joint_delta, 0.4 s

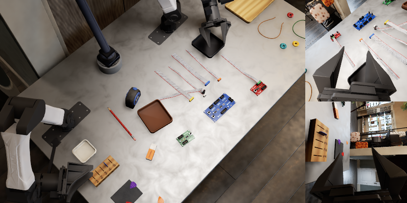R joints -57 19 120 80 14 -41, 299 -379 119, 74 65 -18, 12 14 98, 75. L joints -43 -25 157 24 31 86, 304 297 107, 73 -49 -48, -68 -58 -44, 57. Camera 684 -456 1246, -31 32 -90, 75 66 -3

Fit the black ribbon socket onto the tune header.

R562466479493524394500 L624509436539615449494
